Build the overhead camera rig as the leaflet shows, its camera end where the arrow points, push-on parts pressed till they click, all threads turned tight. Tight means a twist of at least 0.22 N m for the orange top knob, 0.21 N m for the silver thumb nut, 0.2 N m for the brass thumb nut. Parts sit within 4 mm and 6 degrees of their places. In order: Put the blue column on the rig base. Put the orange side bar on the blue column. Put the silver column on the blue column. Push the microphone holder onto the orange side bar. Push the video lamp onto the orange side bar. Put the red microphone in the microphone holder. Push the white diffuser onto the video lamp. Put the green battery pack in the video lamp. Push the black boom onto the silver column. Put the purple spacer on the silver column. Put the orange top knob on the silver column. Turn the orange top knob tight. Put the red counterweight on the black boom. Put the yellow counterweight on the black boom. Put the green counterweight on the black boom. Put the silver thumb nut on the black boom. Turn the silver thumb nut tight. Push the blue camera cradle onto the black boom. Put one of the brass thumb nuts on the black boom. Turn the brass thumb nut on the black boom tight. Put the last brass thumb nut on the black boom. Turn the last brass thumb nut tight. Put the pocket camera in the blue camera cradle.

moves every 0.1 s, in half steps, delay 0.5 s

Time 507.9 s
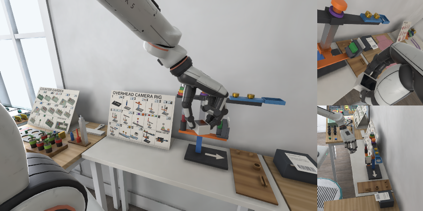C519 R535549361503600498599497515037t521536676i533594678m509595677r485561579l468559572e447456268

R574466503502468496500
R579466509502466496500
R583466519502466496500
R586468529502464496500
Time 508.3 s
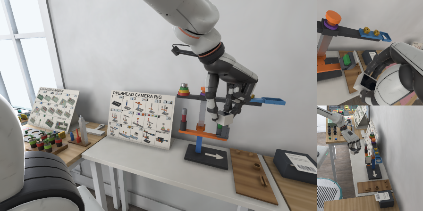C519 R553539361506600498590496544037t521536676i533594678m509595677r485561579l468559572e448455273

R586472542502466496500t501518496
R588476553503468495500
R585480560505470496500
R582480563503470498500
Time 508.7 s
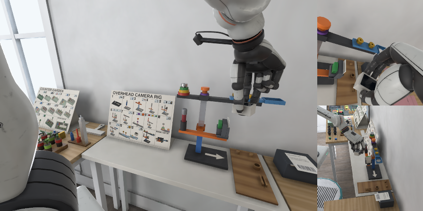C519 R570531362508600500575494566037t521536676i533594678m509595677r485561579l468559572e456454281

R579482562503472498500
R565490551503478498500
R547500537503484498500
R524510521503490498500
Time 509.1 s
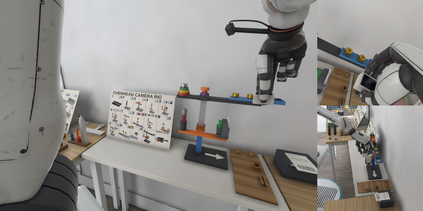C519 R589525370511599502556492583037t520536676i533594678m509595677r485561579l468559572e476457291

R509514511
R501510504
hold
hold
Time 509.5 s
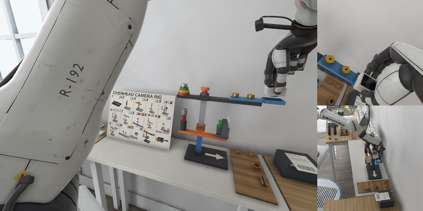C519 R606521383511599505537491592037t520536676i533594678m509595677r485561579l468559572e498467301

hold
hold
hold
R494496499
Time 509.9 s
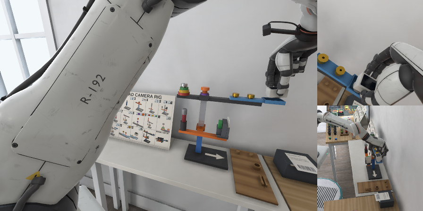C519 R610524386511599507533490594037t520536676i533594678m509595677r485561579l468559572e503470304

hold
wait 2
R497500500501500502500
R500502503501504504500
R501506502499506506500
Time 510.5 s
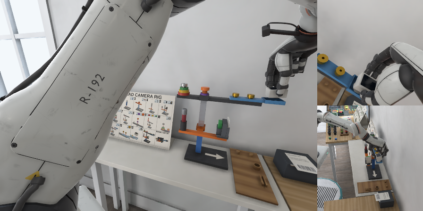C519 R610524386512599507533489594037t520536676i533594678m509595677r485561579l468559572e503470304

R501508502
R499506498
R498506497
R496504498
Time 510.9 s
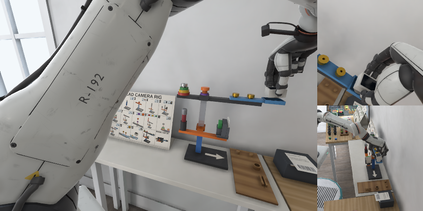C519 R609524386511599507534489594037t520536676i533594678m509595677r485561579l468559572e503470304

R493500498
R492500496501500502500
R496500498498500504500
R503502500495500509500
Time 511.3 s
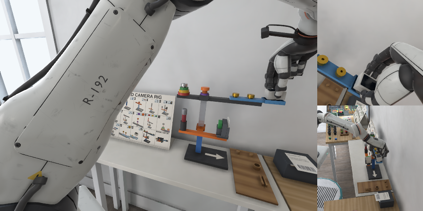C519 R610526386509599507536491593037t520536676i533594678m509595677r485561579l468559572e504471304

R502504503493500511500
R504506502493500511500
R504504502495500509500
R503504500496500508500
